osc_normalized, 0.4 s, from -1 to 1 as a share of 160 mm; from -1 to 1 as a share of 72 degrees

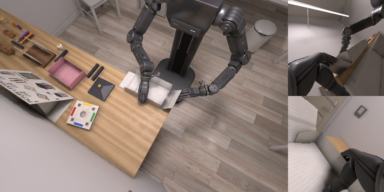R 556 -24 821, 22 9 -97, 91 35 24, 81, tips 12 -10 102, 17 80 106, 3 90 106, -11 90 102, -24 87 86. L 425 171 817, 51 -59 -63, -40 48 -78, 81, tips 12 10 103, 18 -87 105, 4 -90 105, -11 -90 102, -23 -88 86. Base. Camera 869 167 1734, -32 -21 -93, -51 86 -2

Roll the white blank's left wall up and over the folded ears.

[0.000, 0.000, 0.000, 0.000, 0.000, 0.000, -0.67, -0.015, 0.003, 0.000, 0.000, 0.000, 0.000, 0.000, 0.000, 0.000, 0.000, 0.000, 0.000, 0.000, 0.000, 0.000, 0.094, -0.129, 0.181, 0.034, 0.025, -0.091, -1.00, 0.000, 0.000, 0.000, 0.000, -0.007, -0.001, 0.000, 0.000, 0.000, 0.000, 0.000, 0.000, 0.000, 0.000, 0.000, 0.000, 0.000, 0.000]
